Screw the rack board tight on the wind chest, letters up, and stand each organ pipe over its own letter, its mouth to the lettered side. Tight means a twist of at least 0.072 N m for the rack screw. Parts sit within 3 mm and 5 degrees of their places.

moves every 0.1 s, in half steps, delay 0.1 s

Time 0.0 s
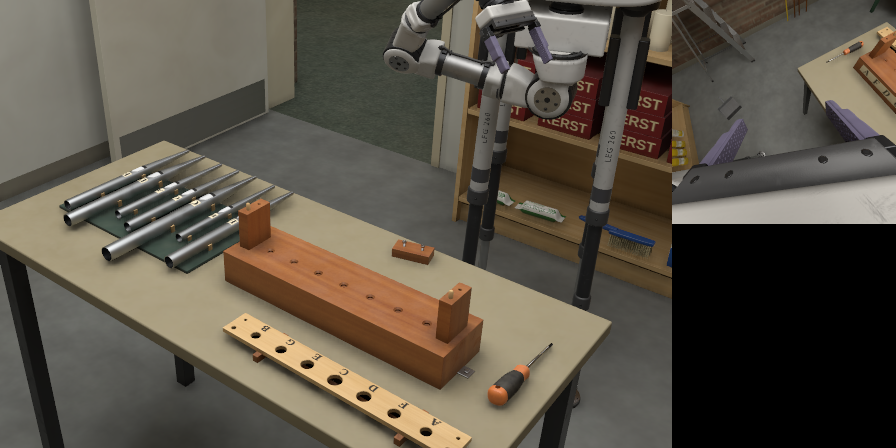C531 R599643642540571441418498442110e545666731

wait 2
R503496499
R504492500498498499500
R509488499497494497500e493506484
R512484498495492496500e491508475
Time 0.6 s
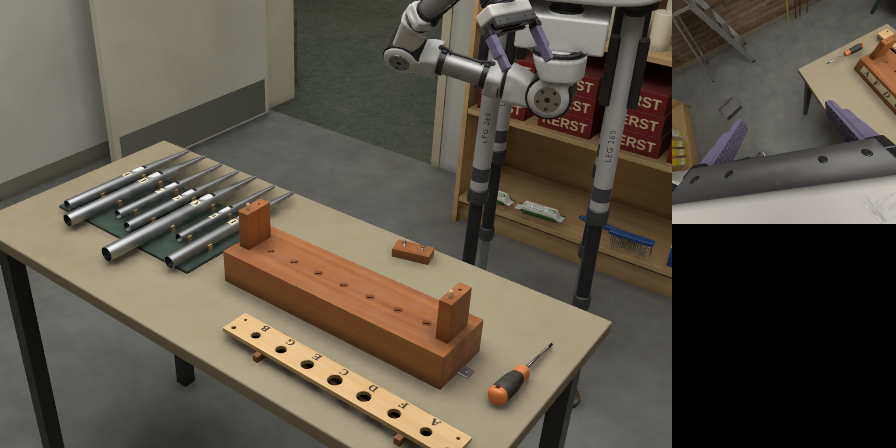C531 R599642642541570441419498442110e545666731

R516478498495492496500e490506472
R520472499494490493500e490504466
R524468499492486492500e488508461
R526464500490484492500e488510452
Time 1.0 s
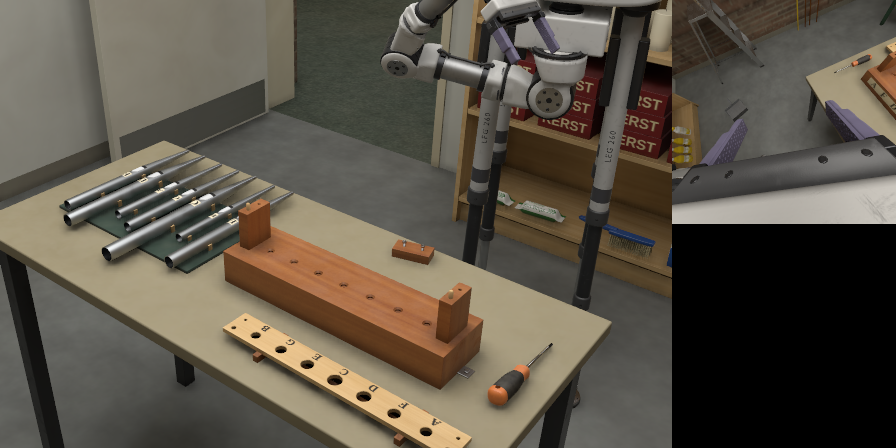C531 R604636641549565442424499435110e542667723

R527460503491484490500e488510445
R528454505492482488500e488510439
R531452509490478487500e490512431
R530450512489476485500e493514428
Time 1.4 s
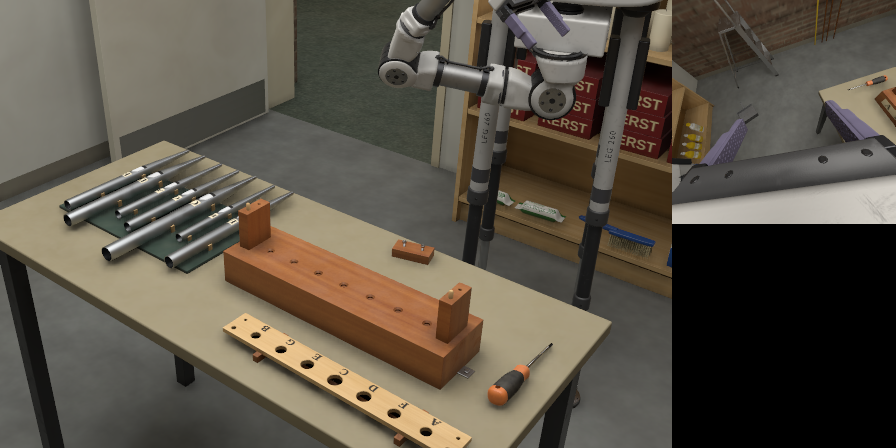C531 R610627642561557445434499425110e539669710

R528448516490474483500e496514425
R527444520491472481500e499514418
R525442523491470481500e503514415
R520444525489468478500e510516409
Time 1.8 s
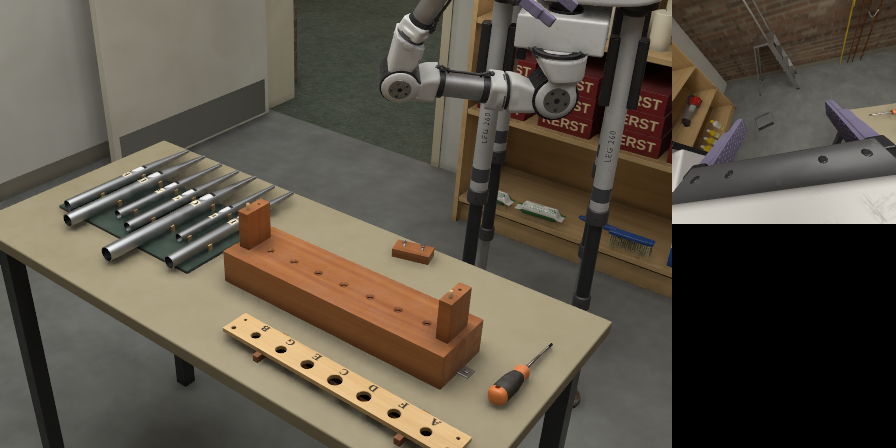C531 R615615647578544455450501413110e539672693

R514444529490468476500e515522400
R507444531493464475500e521518401
R500446530493462475500e529520399
R492448529495460474500e536522398
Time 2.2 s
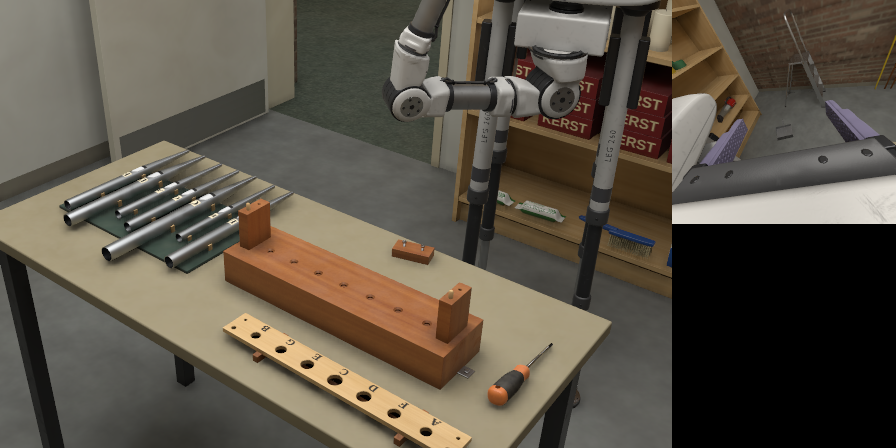C531 R617605652592529472470502404110e542675678

R484450528496458472500e546518394
R477454525499456471500e553522397
R467462521501454470500e561522400
R454468527509452473500e568520405
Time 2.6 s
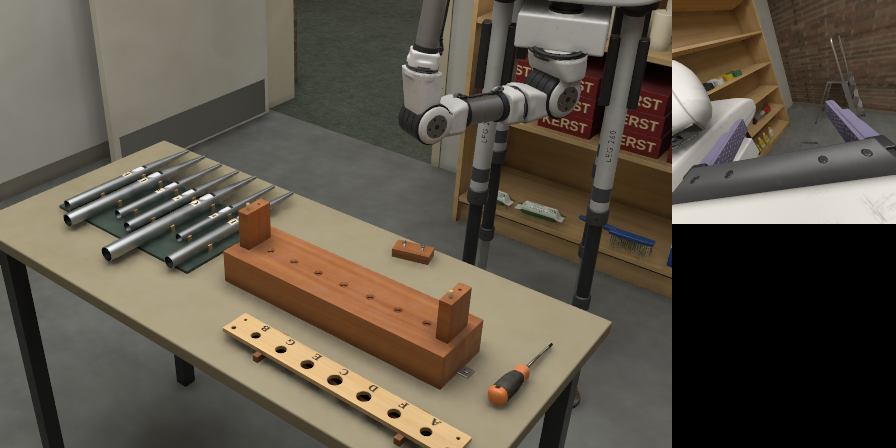C531 R611594658600506506506503400110e554680651

R437480543522448483500
R420498562534448497500
R410518571537454511500e568492429
R408534566535458521500e594474404
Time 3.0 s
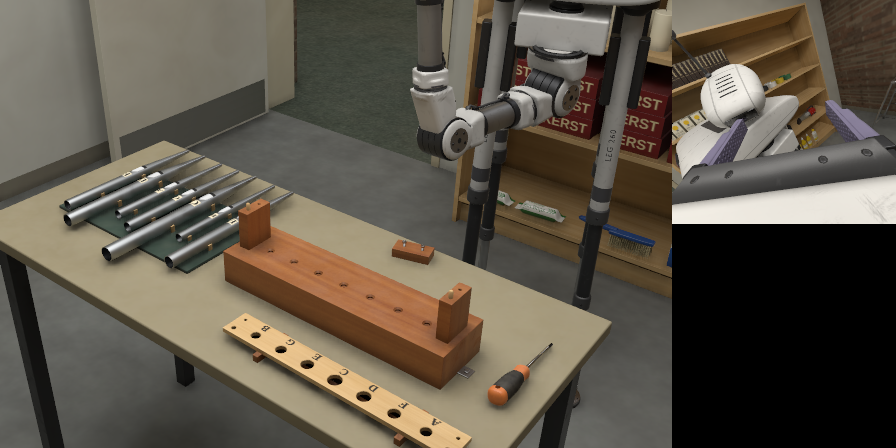C531 R595593670591497540540522411110e564682639

R413546548534460527500e581478430
R410556541529462529500e557484456
R408568529523464533500e555488462
R415574512521464539500e553488466
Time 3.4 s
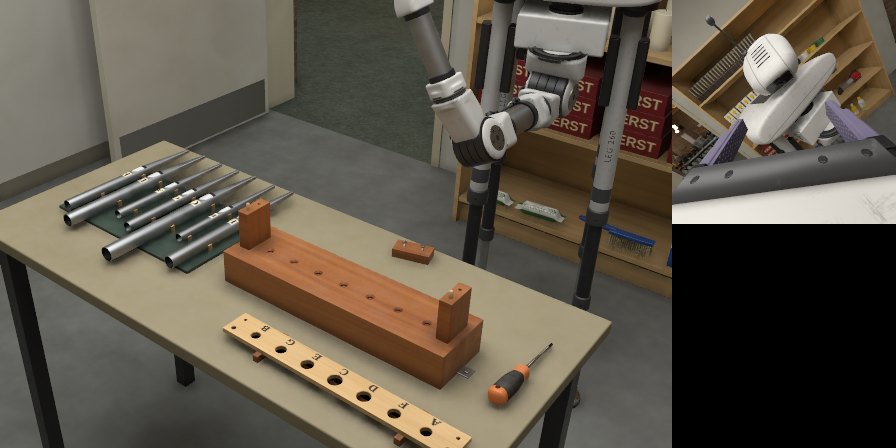C531 R576605678577503564555550432110e578679626

R419580503515464543500e557488467
R418582494506456544500e569480464
R415572480491438531500e586474460
R422542464479420498500e604468458
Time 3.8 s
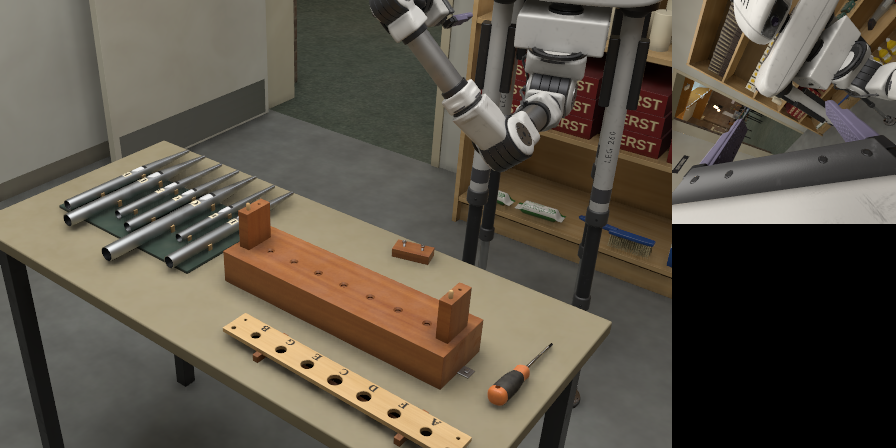C531 R558622677549517586557568454110e592675619

R434506451479412461500e612468464
R447482446488414441500e606472474
R455474440500418437500e598478482
R461474432508422438500e593480489
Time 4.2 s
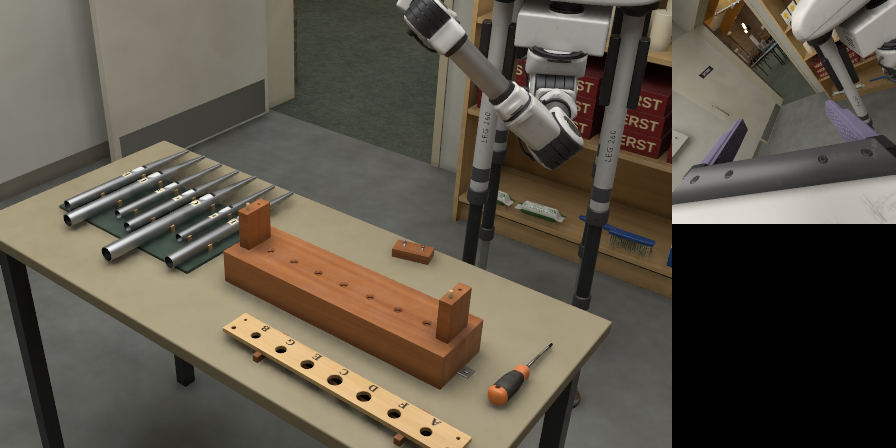C531 R546621665498519598593537495110e614670613

R465476423515426441500e591482494
R463484411521428448500e585482498
R453506390522426453500
R436552366513426458500
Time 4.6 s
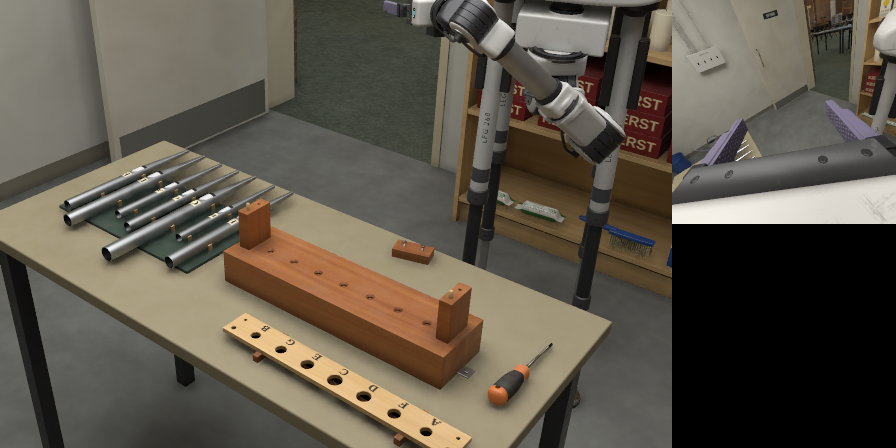C531 R538619646453517587588496548110e632666612

R431598363496440468500e547486506
R437624379481460479500e522490505
R453630398473474482500e507490503
R469624412472482484500e504494502
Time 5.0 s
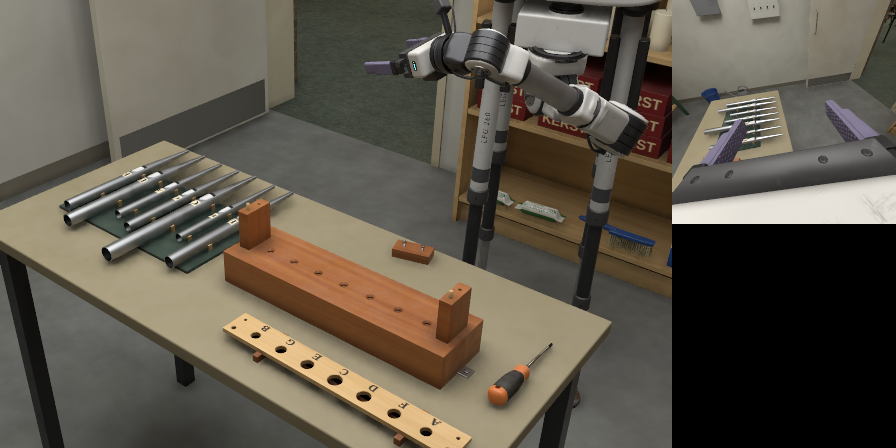C531 R526642620432534565565488575110e639663613

R482614419472486484500e502496501
R491604427474488485500e502494501
R499592435478490485500e501490503
R504578443482492486500e501492503
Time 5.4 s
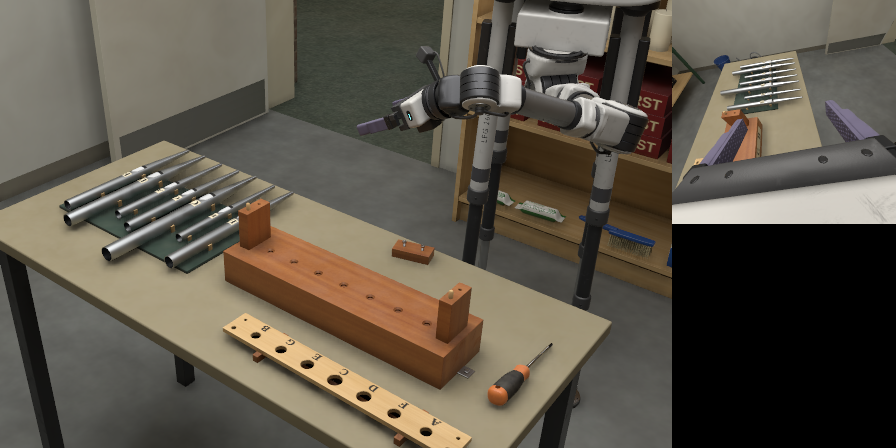C531 R524664604432552551557495582110e639663613

R507564451483494489500e500496500
R509552463487496490500e504496502
R507540473490498492500
R506526481493498495500
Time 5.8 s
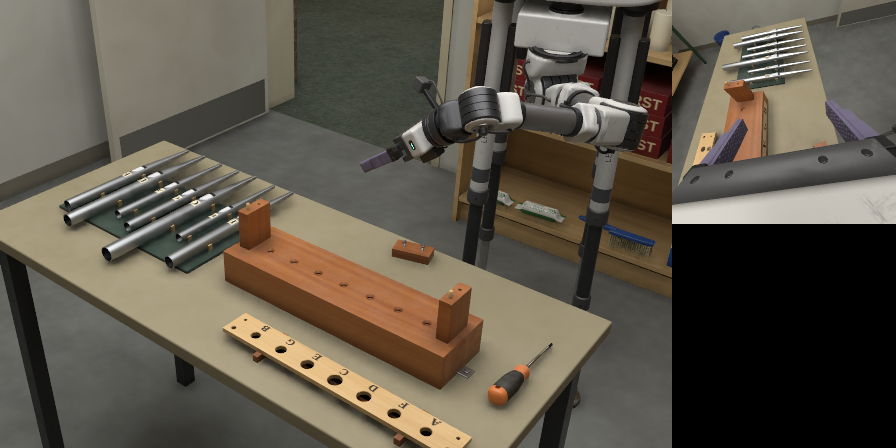C531 R525676595434562544554499584110e639662614

R502512490
R502506496
hold
R500500500
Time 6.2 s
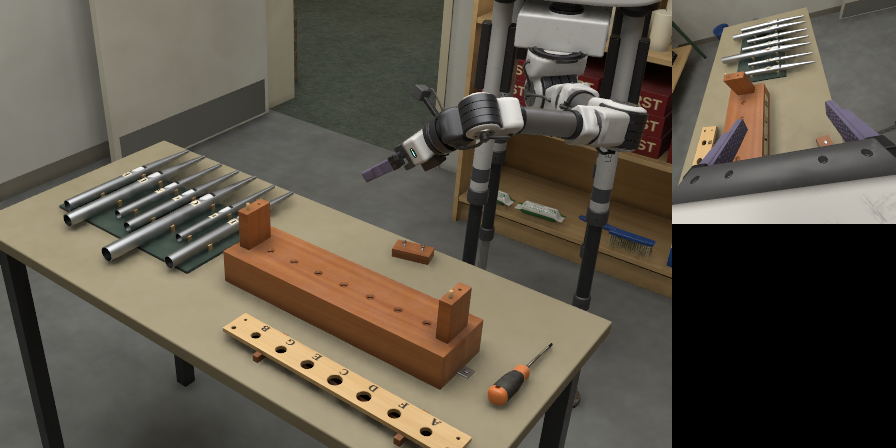C531 R526677594434563542554500584110e639662613

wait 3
B503501500
B509504498
B518509497
B527513495
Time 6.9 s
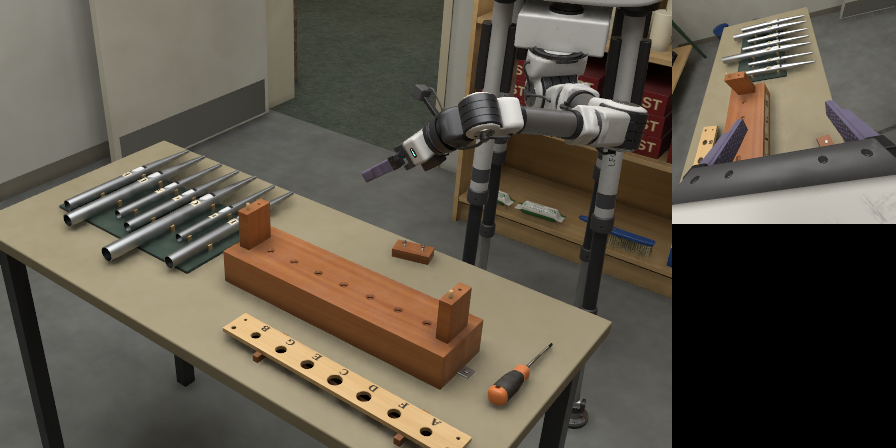C531 R525677592435563543554500584110e639662610

B536516494
B543519493
B549523492
B554525491
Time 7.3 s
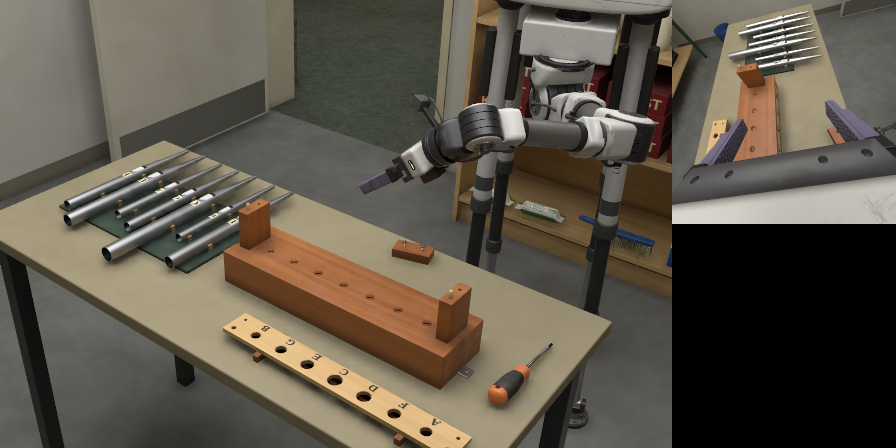C531 R524677577435563544556500583110e638662591

B559527490
B562528490
B564529489
B565530489
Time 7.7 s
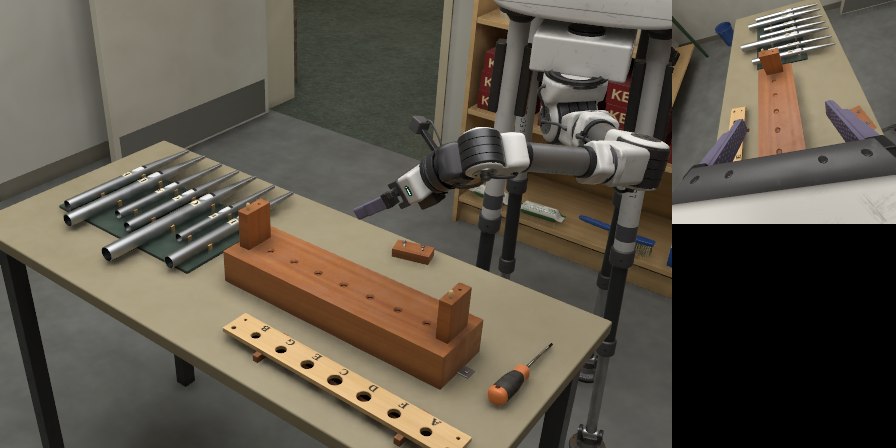C531 R521677553437563546558500581110e635662563

B565530489
B563529489
B560527490
B556525491
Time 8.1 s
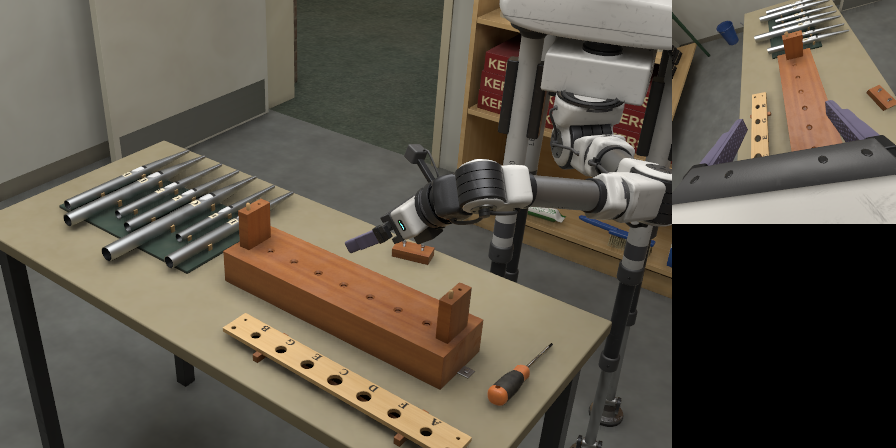C531 R517677527438562548561500579110e632662534

B550523492
B544521492
B537518493
B530514495
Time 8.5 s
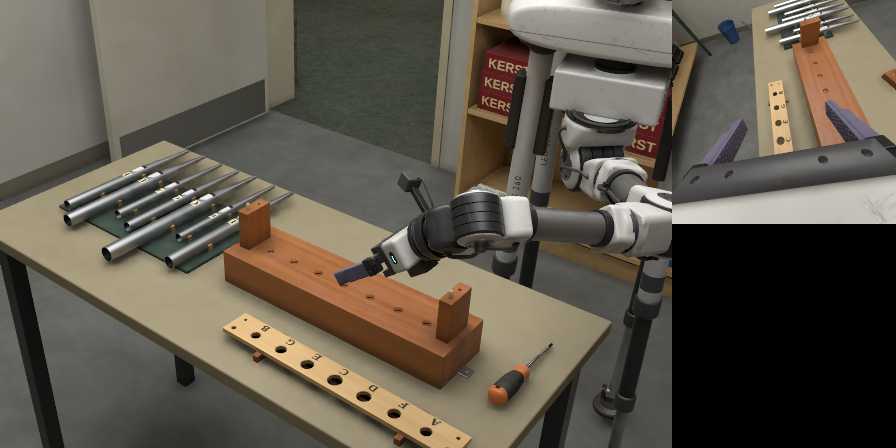C531 R514677508439562549563500578110e629662513

B522510497
B513505498
hold
R499498502498500499500
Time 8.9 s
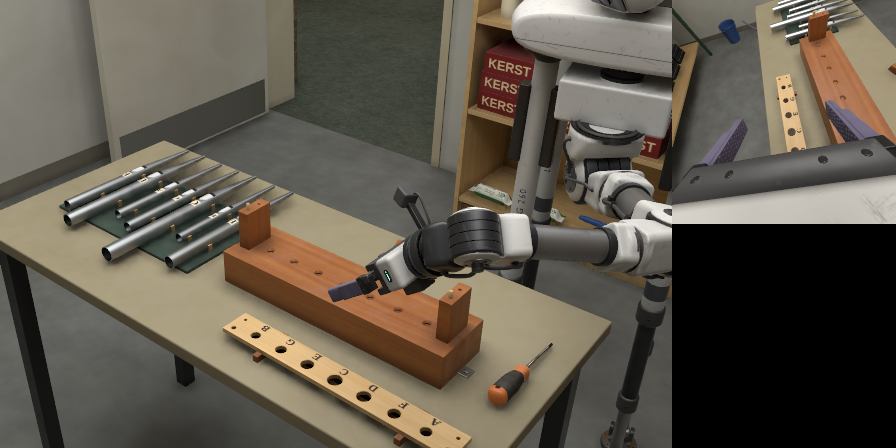C531 R512678500440562550564499577110e627662507

hold
hold
hold
hold
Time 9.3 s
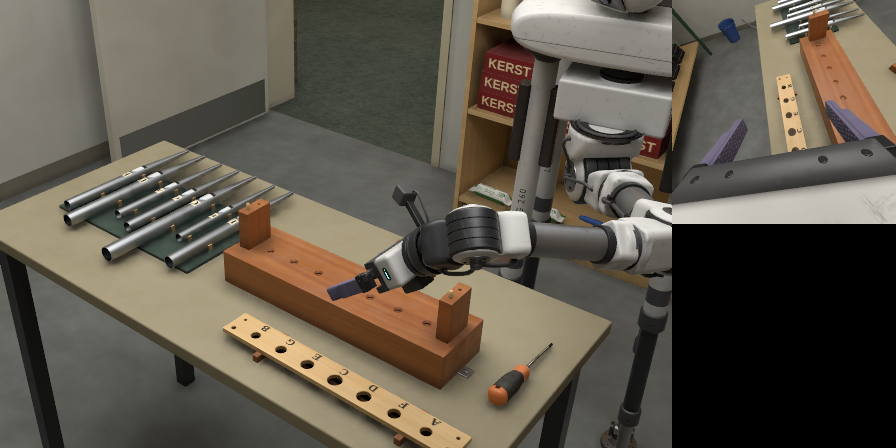C531 R512677501440563549564500577110e627662507

R501516498500500500474
R504538495
R506566492
R508586490
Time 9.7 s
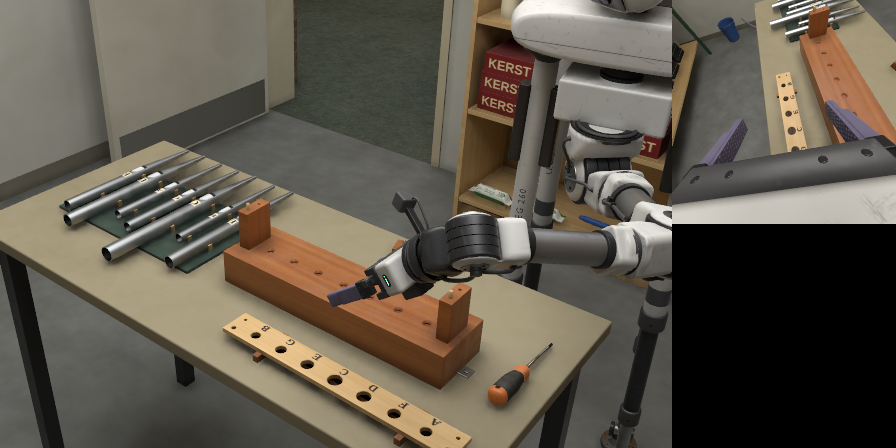C531 R513683500440563549564500577105e629666506

R508604490500498500500
R506608492
R498596499
R493578506e501534498
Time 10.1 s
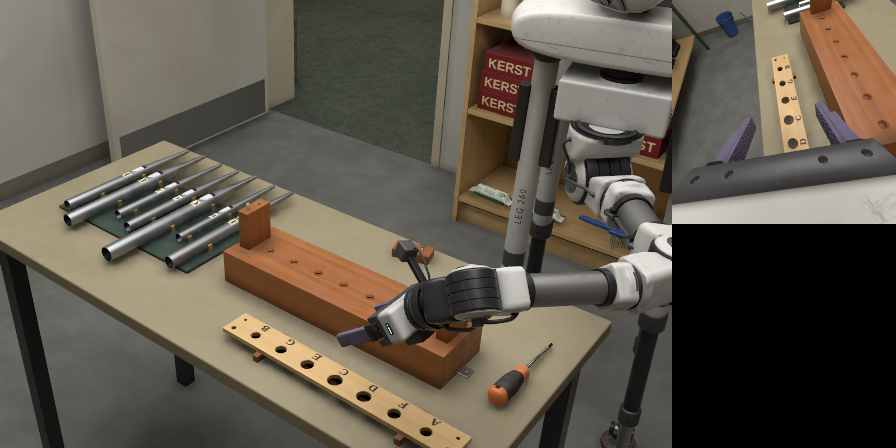C531 R514704499440563549563500578084e631678505

R490554509
R491534507
R494516504
hold
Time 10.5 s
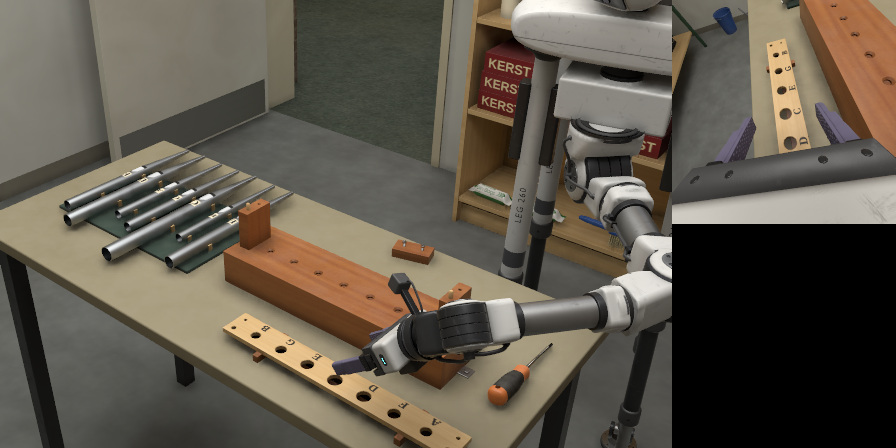C531 R512714500440563549563500578084e631681505

hold
hold
R494510504
R487524510
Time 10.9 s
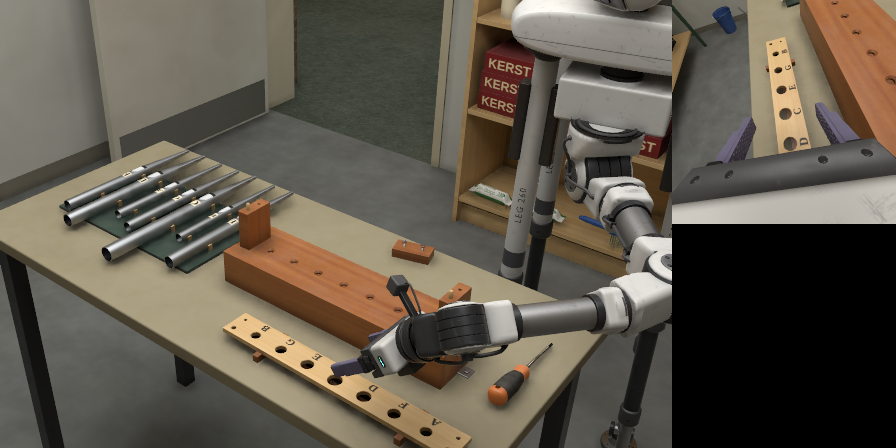C531 R512715501440563549563500578084e630682505

R479540519
R473552523
R470556525
R476552521501500498500
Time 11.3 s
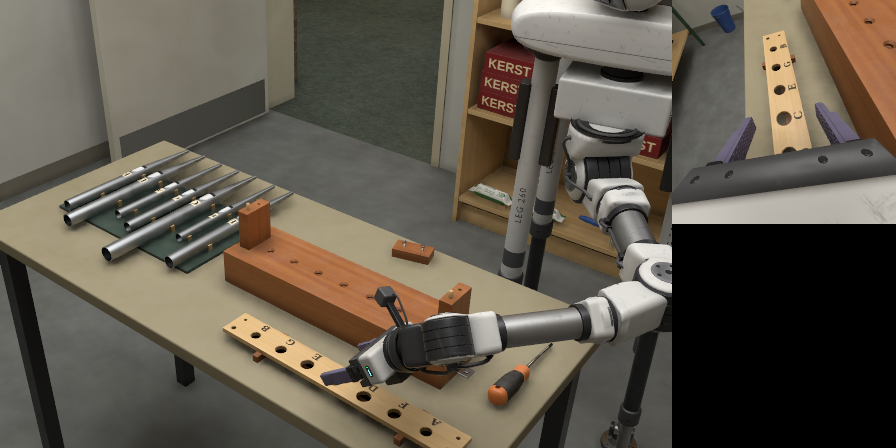C531 R506725505440563549563500578084e627687505

R484542513
R493534506
R499526502
R500518500
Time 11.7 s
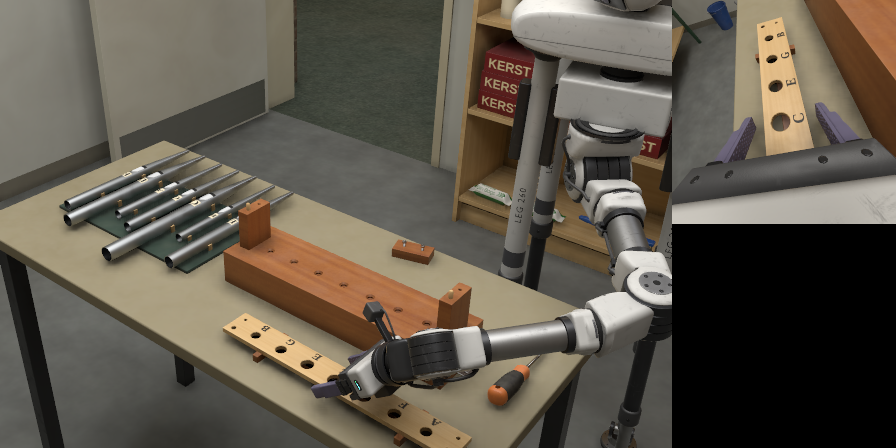C531 R504733507440563549563499578084e625690506

R500510500
hold
R500500500
R500498500500500500465
hold
R500500500
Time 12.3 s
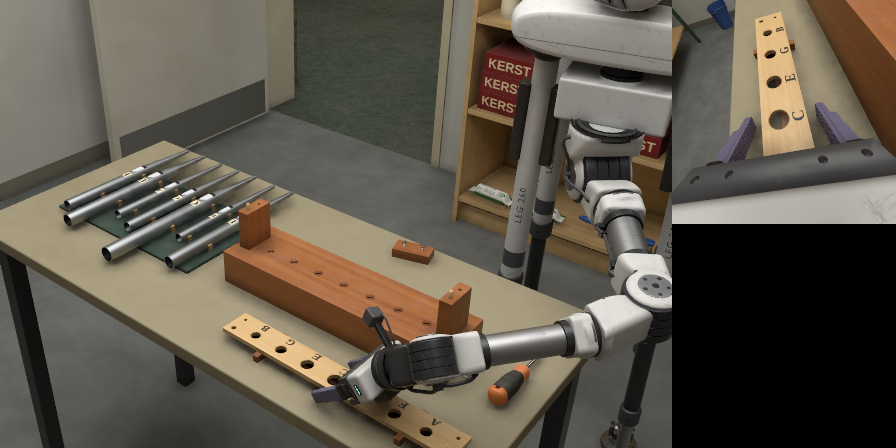C531 R504734507440563549563499578084e625691506

hold
hold
hold
hold
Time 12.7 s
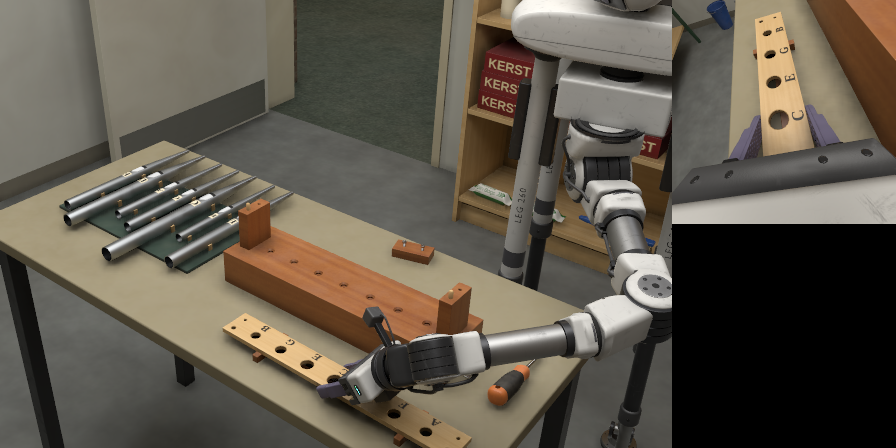C531 R504734507440563549563499578058e625691506

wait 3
R500482500
R499462502
R496432509
R493410521
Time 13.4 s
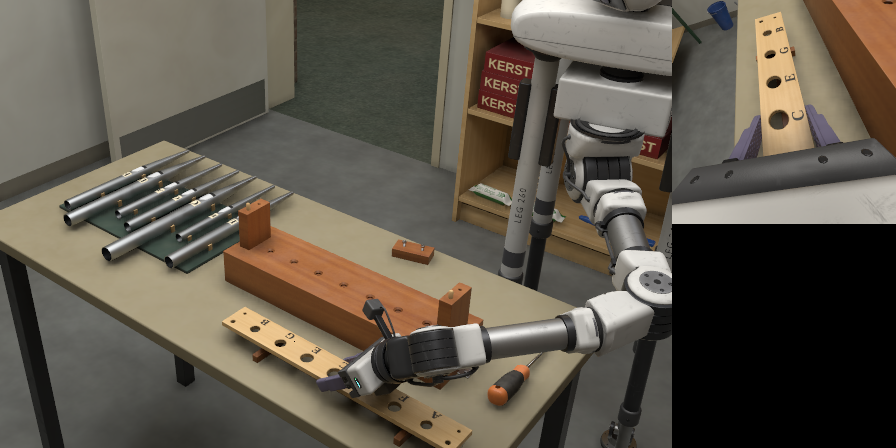C531 R504727508440563549563499578058e625687505

R484398543
R478398564e496432500
R478402584500498500500e497428503
R487410594e498432506
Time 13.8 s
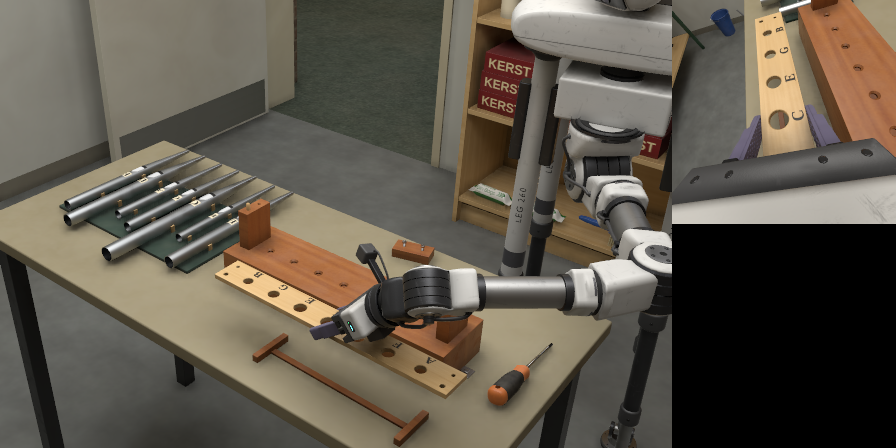C531 R500705520440564548562499578058e624673505

R501424602e508440508
R515436610e522440509
R529450614502500501500
R535464610
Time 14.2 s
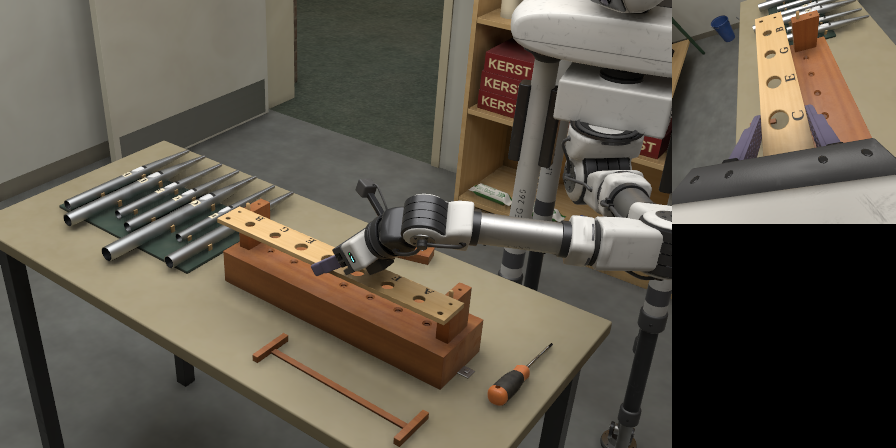C531 R503692543439564548561499579058e628660507

R533486594500500500500
R525508571
R514522540
R505528515
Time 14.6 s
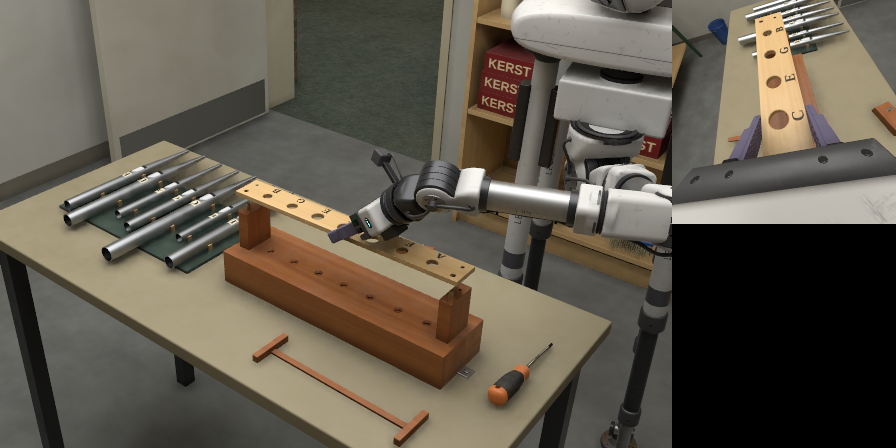C531 R508692558439564547561500579058e631654509

R500520500
hold
hold
hold
R500500500
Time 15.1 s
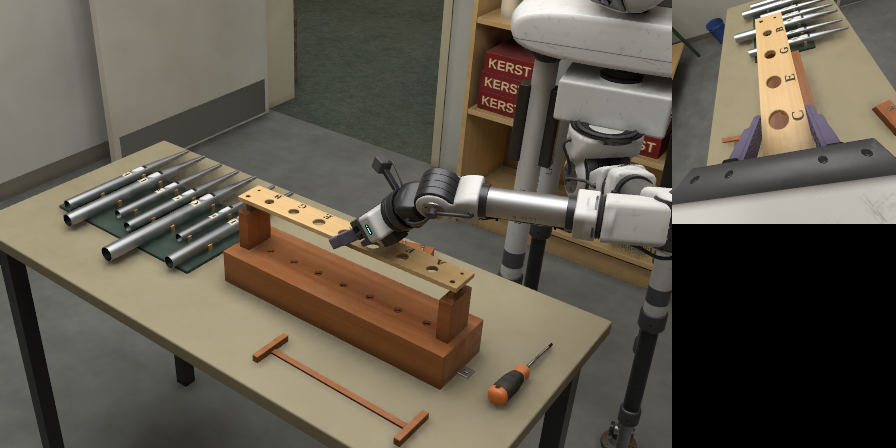C531 R508694558439564548561499579058e631655509

R501504498
R499508497502500501500
R499510497
R501510498
R502508501
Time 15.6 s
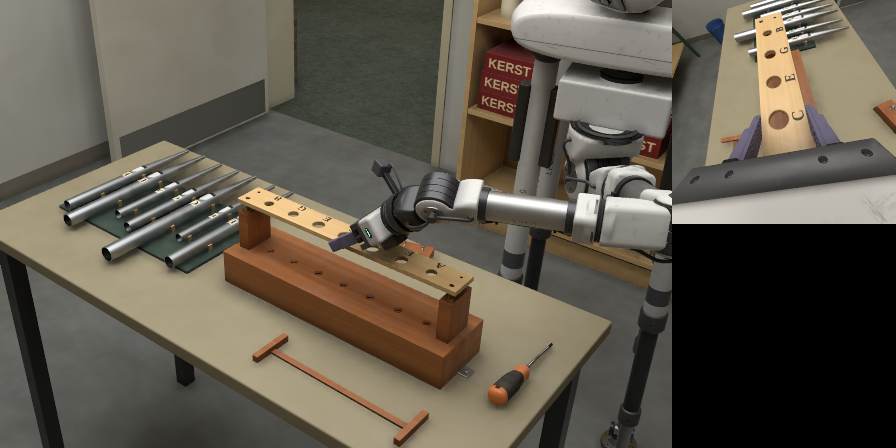C531 R508696558439563548561499579058e631657508

R500508500
R500510500
R500510500
R500510500
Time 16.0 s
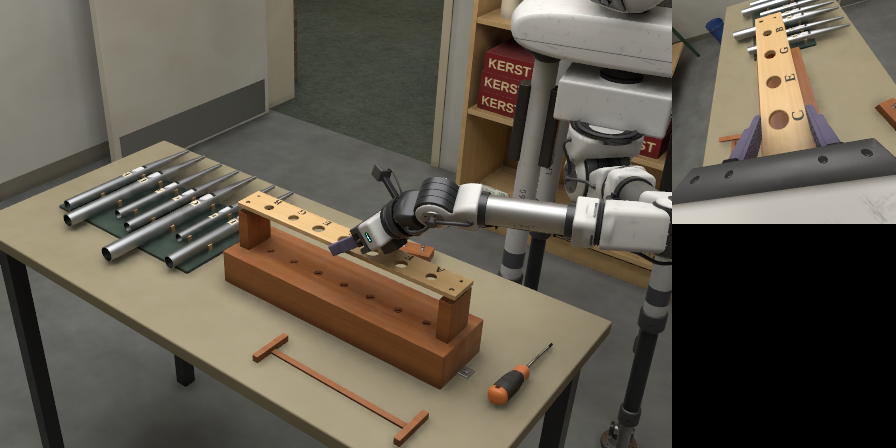C531 R508698558439563548561499579058e631657508

R500510500
R500508500
R500506500
R500500500
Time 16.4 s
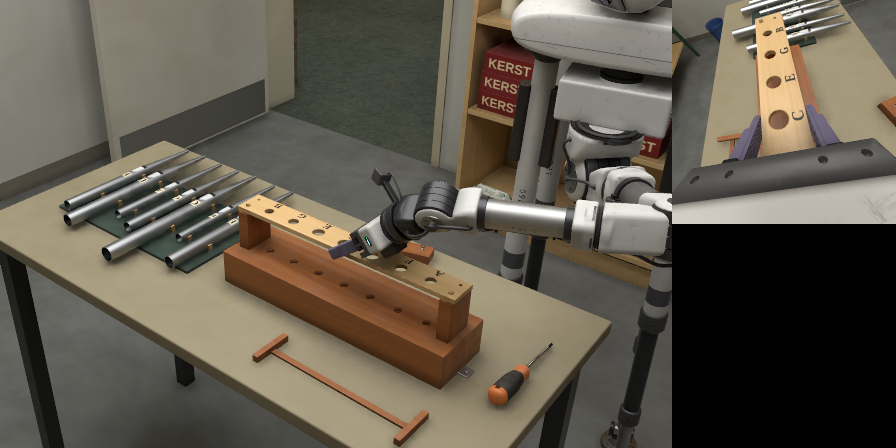C531 R508700558439563548561499579058e631658508

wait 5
R500500500500500500522
hold
hold
hold
hold
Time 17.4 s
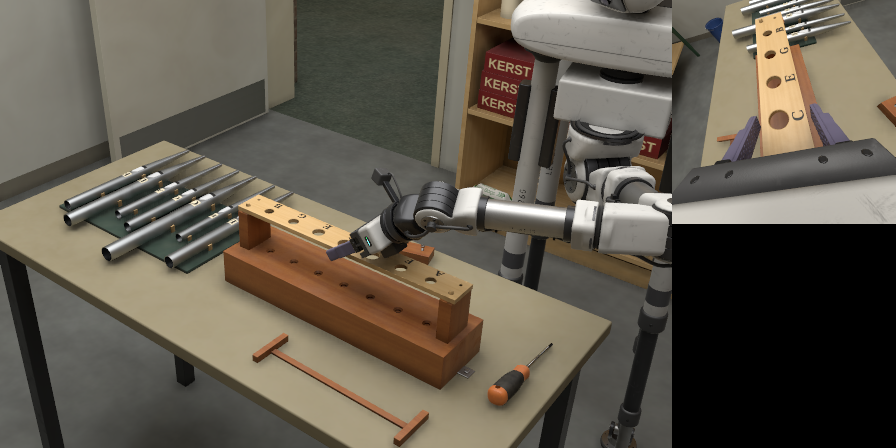C531 R508700558439563548561499579080e631658508

hold
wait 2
R502480501
R504458506500498500460
R520438525500496494460
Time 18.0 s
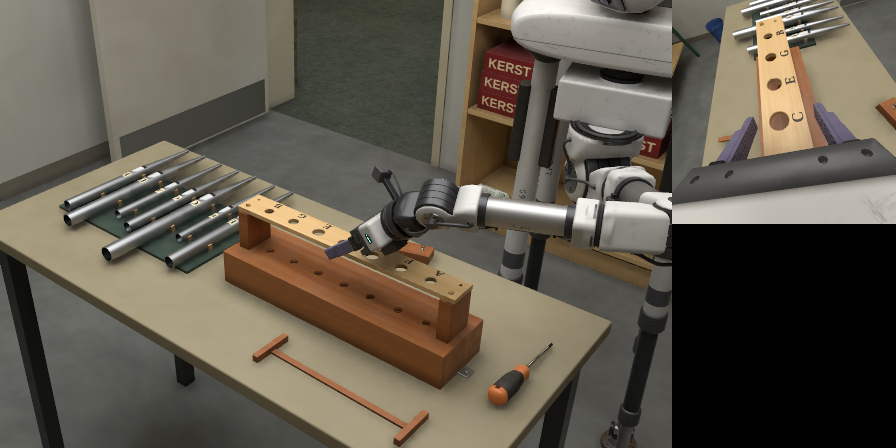C531 R508695558439563548561499579080e631656509

R537436552501492483460e512434522
R559462578502476464500e504420532
R576500594501460444460e487420536
R580536596500448433463e460430533
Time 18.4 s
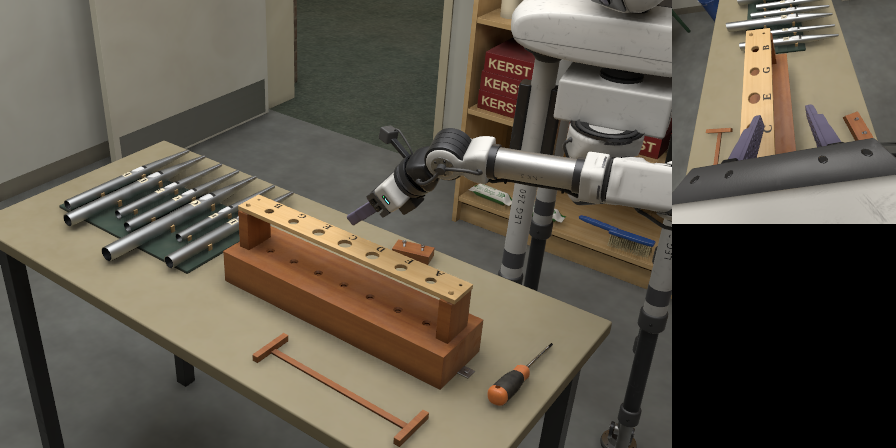C531 R519688573449577539545486588044e632640515

R577558590497442429500e428450527
R577572586491434432500e399466523
R576576583485430436500e373484524
R575578581482432445500e359502528
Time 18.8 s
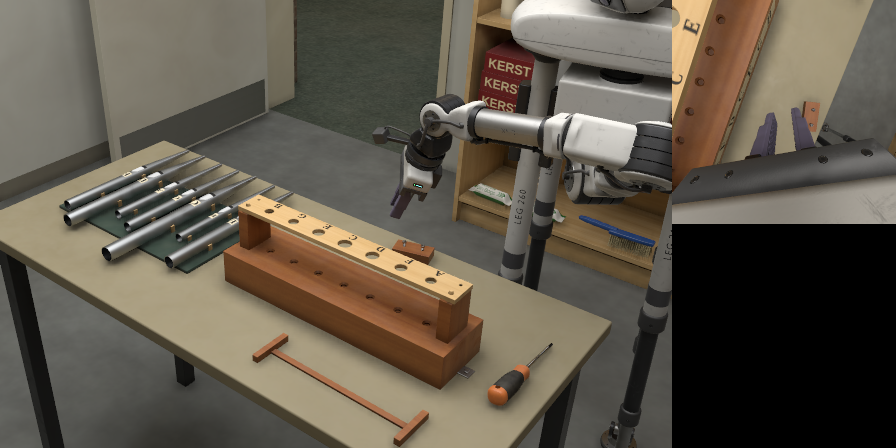C531 R536701591479597516492482598022e613632520

R570578577480438455500e354522533
R557576562482456471500e375544524
R539570546489476485500e403564510
R522558526e439570496
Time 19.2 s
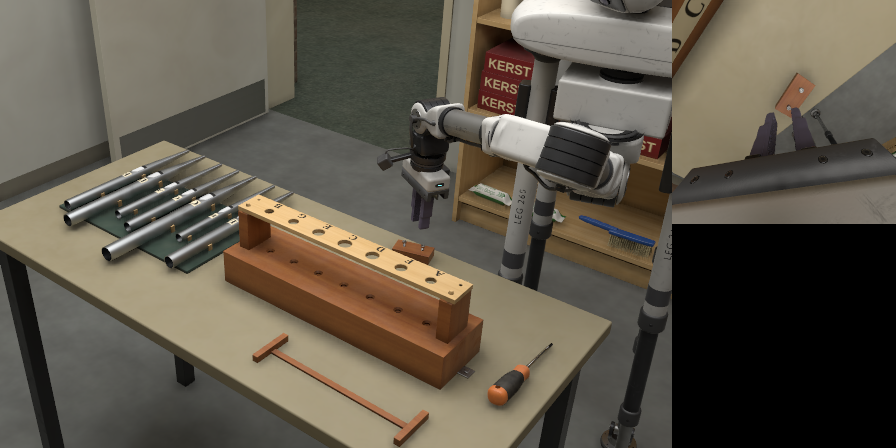C531 R548717604499600499459500591022e587640525

R508542512e464562487
R501522503e484540491
R500508500
hold
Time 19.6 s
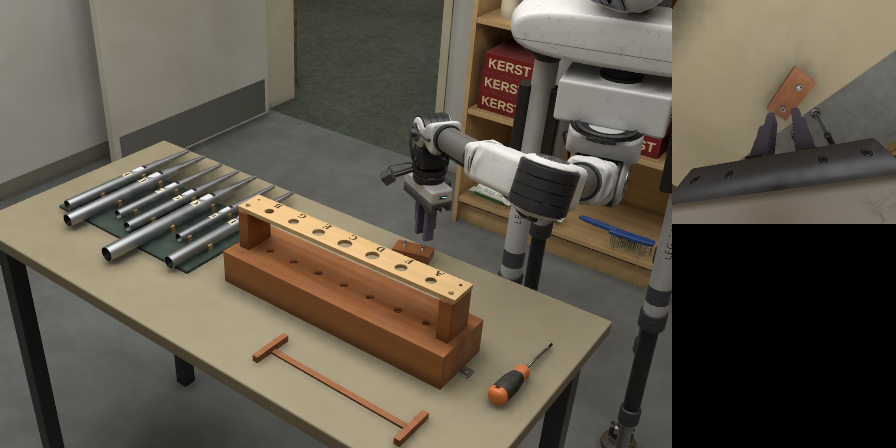C531 R549723606500600499458501591022e582649524

hold
R498510499
R498520499
R500526500501500498500
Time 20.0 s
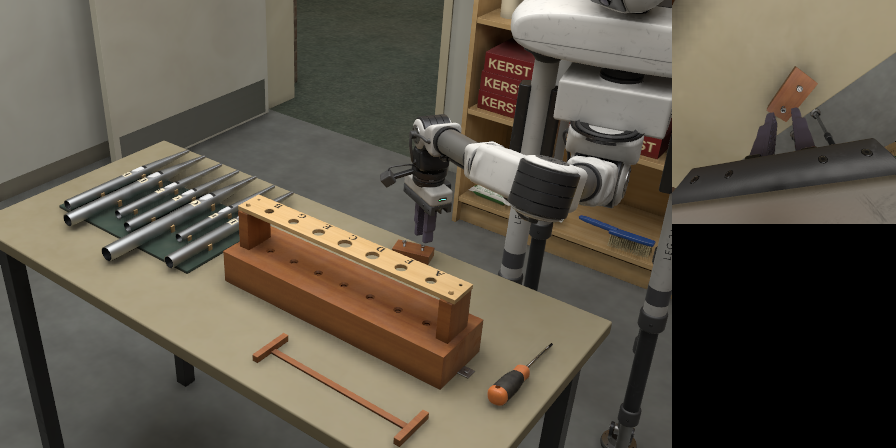C531 R549725606500600499458501591022e581650524

R500524500
R501518498
R501512498
R500506500
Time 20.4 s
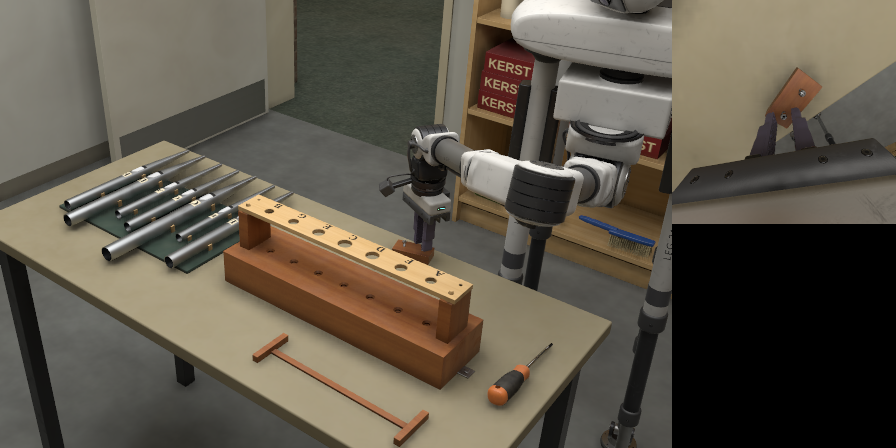C531 R549729605501600500458500591022e581651524

hold
hold
R500500500500500500478
hold
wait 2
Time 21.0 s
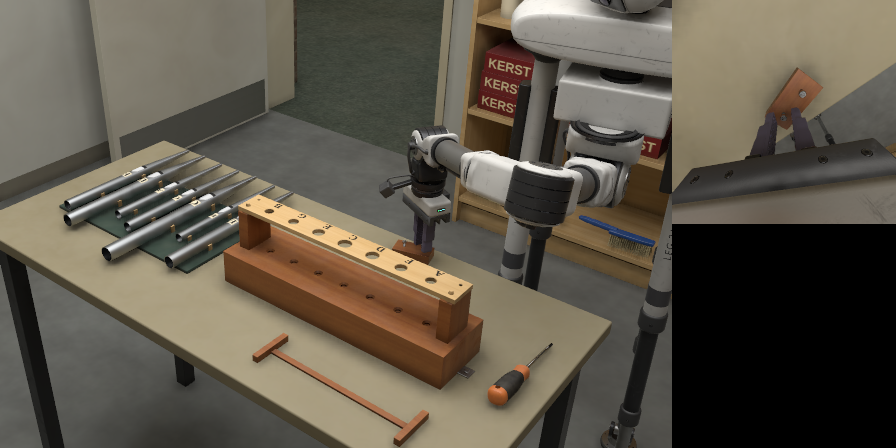C531 R549729606501600500458500591018e580652524

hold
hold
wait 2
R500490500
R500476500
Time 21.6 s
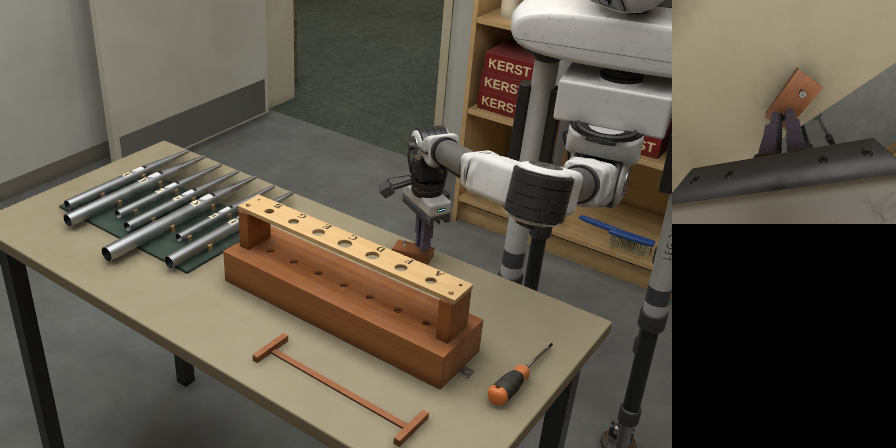C531 R549729606501600500458500591008e580652524

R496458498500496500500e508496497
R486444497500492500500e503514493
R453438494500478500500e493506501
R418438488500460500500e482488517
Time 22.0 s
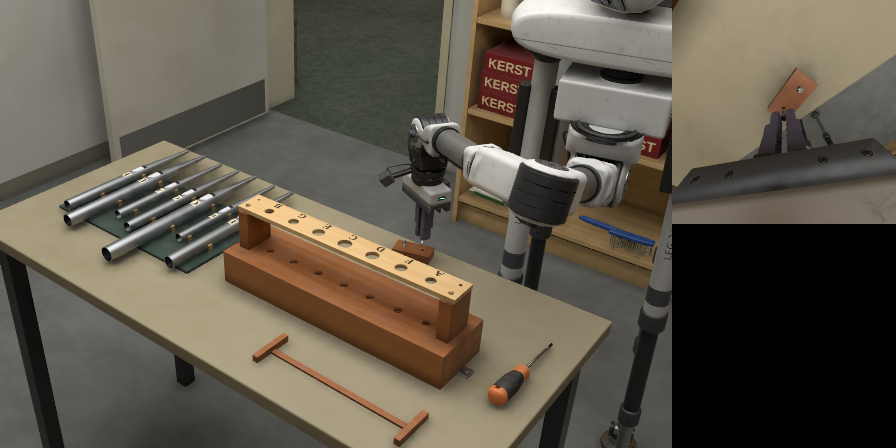C531 R547720605500600500454500589009e581652523

R391442485500436500500e467496523
R381448484500418500500e460500529
R379452483500410500500e461484538
R379450483499406502500e456486543
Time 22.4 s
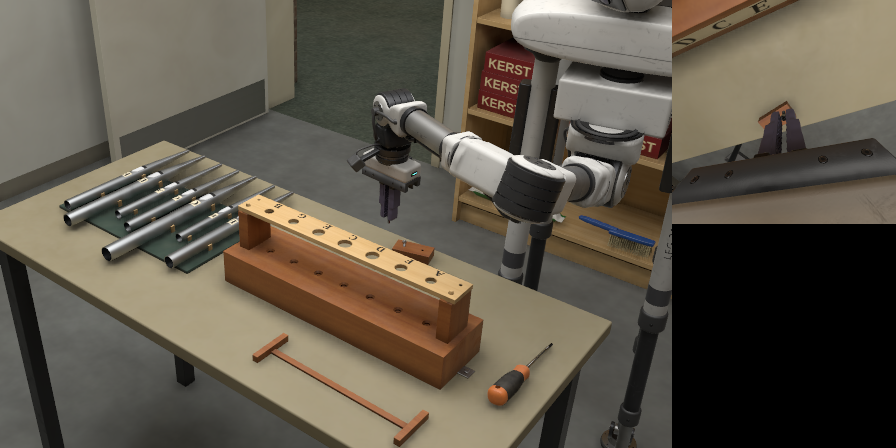C531 R524708602501600500417501556008e574650529

R379450485499404502500e450494547
R379454483500404500500e450490553
R379454483498406499500e449478566
R379452483497408501500e451476573
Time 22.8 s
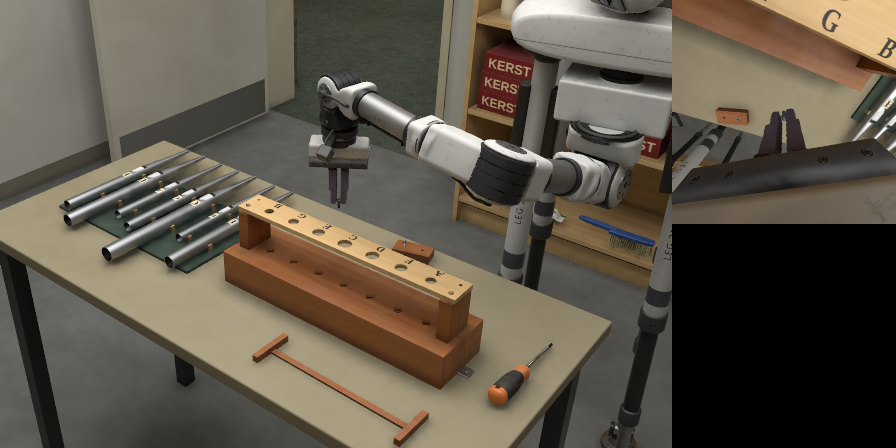C531 R499698598502600500400502491008e563647541

R379452485498422504500
R383456484499438502500
R400474485499462502500
R420494489499480502500
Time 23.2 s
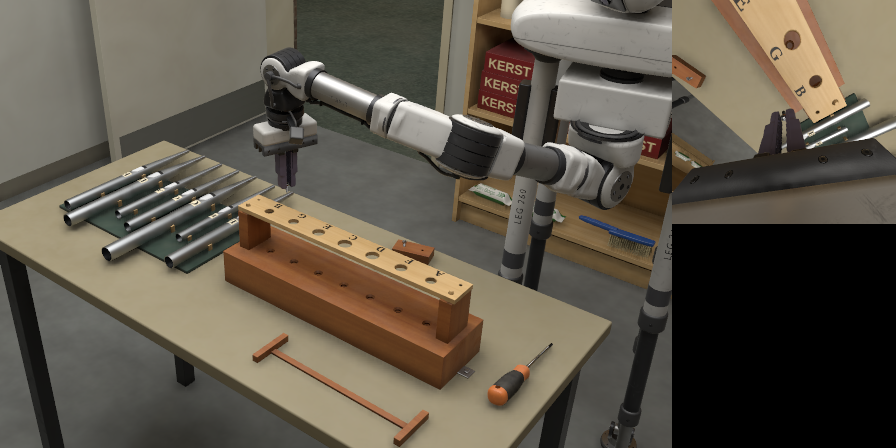C531 R474688595502600500418502442008e552646559

R453516494
R482526497
R496520498
hold
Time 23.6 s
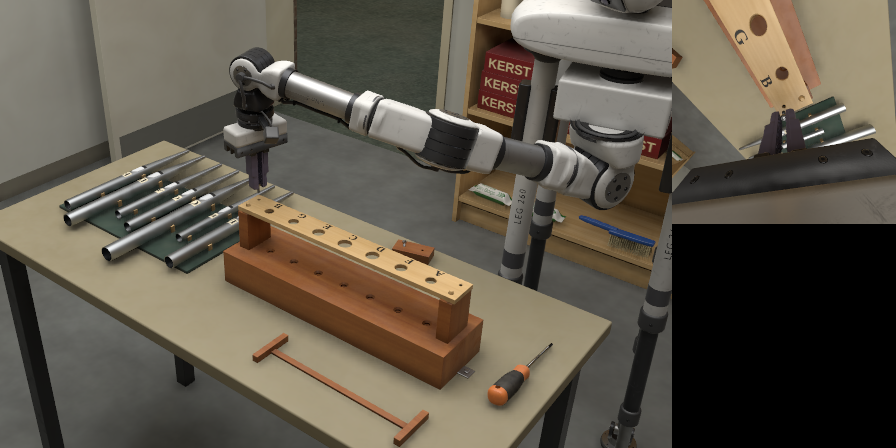C531 R466691594501600500421501438008e549649563

hold
hold
R500502500
R501504498497500501500
R502508496
